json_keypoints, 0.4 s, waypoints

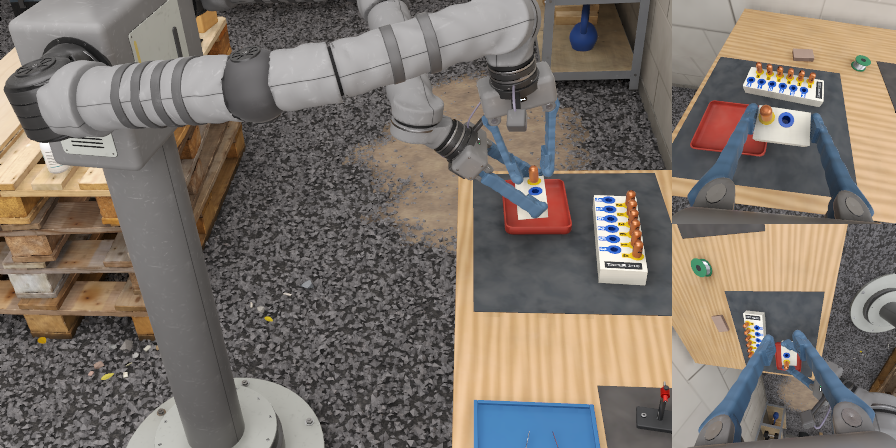R 757 -134 264, 17 14 -97, -94 -28 -21, 28. L 754 17 122, 77 16 -62, 16 -99 -6, 79. Camera 823 -1172 925, -28 76 -59, 96 28 -9
{"right": {"points": [736.7, -150.7, 380.9, 779.8, -126.8, 268.8, 734.5, -140.3, 258.9]}, "left": {"points": [661.9, -2.7, 195.8, 762.1, -32.0, 118.6, 746.2, 65.7, 124.5]}}

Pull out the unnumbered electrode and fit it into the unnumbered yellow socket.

{"right": {"points": [739.6, -157.4, 383.2, 782.5, -134.0, 271.0, 737.2, -147.6, 261.2]}, "left": {"points": [672.5, 100.4, 160.4, 765.0, 70.9, 76.9, 751.1, 159.1, 78.1]}}
